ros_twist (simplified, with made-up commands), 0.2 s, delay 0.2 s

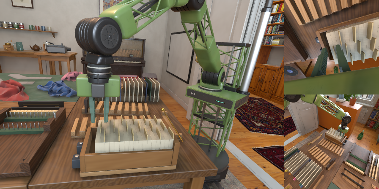R 1043 108 113, 0 0 -100, -85 53 0, 26. Base. Camera 1241 492 346, -65 -69 -31, -74 67 7

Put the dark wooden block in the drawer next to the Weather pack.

twist: {linear: {x: -0.073, y: -0.215, z: 0.003}, angular: {x: 0.00, y: -0.01, z: -0.08}}
gripper: {position: 0.026}
cmd_vel: {linear: {x: 0.000, y: 0.000}, angular: {z: 0.00}}
